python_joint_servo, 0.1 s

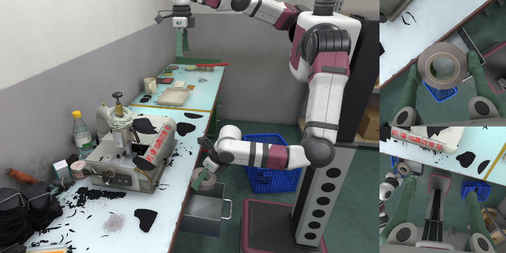R joints 110 -2 4 -156 106 -153, 522 66 1190, 0 0 -100, 0 -100 0, 100. L joints -3 37 94 -137 67 158, 395 317 808, 39 -11 -92, -37 -93 -5, 93. Torso joints 811. Camera 296 984 1412, 19 -84 -50, -98 -21 -1
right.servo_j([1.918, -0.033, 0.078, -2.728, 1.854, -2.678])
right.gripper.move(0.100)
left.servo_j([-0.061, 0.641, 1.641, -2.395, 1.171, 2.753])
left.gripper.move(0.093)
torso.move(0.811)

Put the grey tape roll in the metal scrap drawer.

right.servo_j([1.909, -0.033, 0.096, -2.730, 1.862, -2.674])
left.servo_j([-0.053, 0.546, 1.501, -2.490, 1.120, 2.722])
left.gripper.move(0.084)
